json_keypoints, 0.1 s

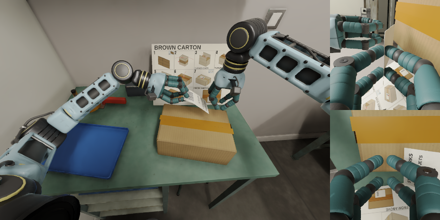R 530 -48 179, 0 0 -100, -15 99 0, 4, tips 19 -10 131, 19 10 131, -19 11 132, -19 -11 131. L 515 79 199, 21 -92 -34, -16 31 -94, 0, tips 19 6 130, 19 -7 130, -19 -8 131, -19 5 131. Base. Head 18 46. Camera 131 27 508, 66 22 -72, 31 -95 0
{"right": {"points": [529.9, -48.4, 299.0, 531.3, -59.8, 179.0, 527.7, -36.5, 179.0], "thumb": [18.6, -9.8, 131.2], "index": [18.6, 10.0, 131.2], "middle": [-18.6, 10.6, 131.5], "ring": [-18.6, -10.6, 131.4]}, "left": {"points": [489.5, 189.4, 239.2, 513.3, 82.3, 189.6, 516.5, 76.2, 208.4], "thumb": [18.8, 5.6, 129.9], "index": [18.6, -7.0, 130.1], "middle": [-18.6, -7.7, 130.5], "ring": [-18.6, 4.5, 130.7]}, "base": [0.0, 0.0, 0.000], "head": [0.317, 0.795]}

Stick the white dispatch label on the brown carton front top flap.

{"right": {"points": [529.9, -48.6, 299.1, 531.3, -60.0, 179.0, 527.8, -36.7, 179.1], "thumb": [18.6, -9.6, 131.2], "index": [18.6, 10.4, 131.2], "middle": [-18.6, 10.5, 131.6], "ring": [-18.6, -10.5, 131.5]}, "left": {"points": [493.9, 185.3, 204.7, 511.5, 70.8, 171.9, 512.1, 67.0, 191.5], "thumb": [18.8, 1.3, 128.1], "index": [18.6, 1.3, 126.4], "middle": [-18.6, 1.2, 126.6], "ring": [-18.6, -4.9, 125.6]}, "base": [-0.1, -0.2, 0.000]}
